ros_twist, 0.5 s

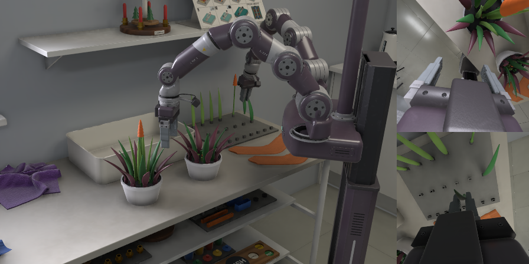R 356 -587 172, 16 -17 -97, -72 -69 0, 16. L 523 237 284, 0 0 -100, 0 -100 0, 94. Base. Camera 144 1649 922, 18 -90 -39, -98 -20 2

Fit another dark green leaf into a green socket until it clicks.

right_twist: {linear: {x: -0.036, y: 0.249, z: 0.051}, angular: {x: -0.01, y: -0.01, z: -0.76}}
right_gripper: {position: 0.000}
left_twist: {linear: {x: 0.000, y: 0.000, z: 0.000}, angular: {x: 0.00, y: 0.00, z: 0.00}}
left_gripper: {position: 0.094}
cmd_vel: {linear: {x: 0.000, y: 0.000}, angular: {z: 0.000}}
